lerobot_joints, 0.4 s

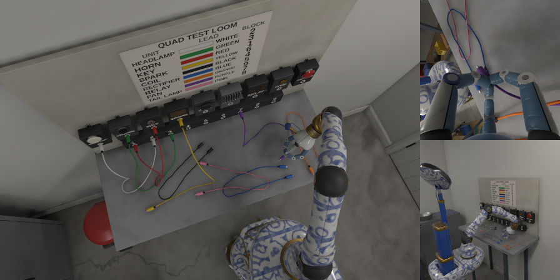R joints 13 39 -22 87 36 92 26, 468 -92 52, -21 60 -77, 24 -73 -64, 0, tips 0 -7 130, 8 3 133, -8 3 133. Torso joints 477. Base. Camera 256 315 1225, 30 -10 -95, -31 -95 0
{"j1.pos": 12.7, "j2.pos": 39.5, "j3.pos": -22.3, "j4.pos": 87.3, "j5.pos": 36.2, "j6.pos": 91.8, "j7.pos": 26.2, "grip.pos": 0, "thumb_x.pos": 0.0, "thumb_y.pos": -7.3, "thumb_z.pos": 129.7, "index_x.pos": 8.1, "index_y.pos": 2.5, "index_z.pos": 133.1, "middle_x.pos": -8.5, "middle_y.pos": 2.8, "middle_z.pos": 133.3, "t1.pos": 476.7, "forward.pos": 0.0, "left.pos": 0.0, "turn_left.pos": 0.0}

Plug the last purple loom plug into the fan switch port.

{"j1.pos": 10.8, "j2.pos": 33.5, "j3.pos": -21.5, "j4.pos": 88.1, "j5.pos": 28.2, "j6.pos": 93.2, "j7.pos": 17.7, "grip.pos": 9, "thumb_x.pos": 0.0, "thumb_y.pos": 6.8, "thumb_z.pos": 119.6, "index_x.pos": -15.8, "index_y.pos": -9.3, "index_z.pos": 109.5, "middle_x.pos": 15.5, "middle_y.pos": -9.2, "middle_z.pos": 108.3, "t1.pos": 476.7, "forward.pos": 0.0, "left.pos": -0.1, "turn_left.pos": 0.0}
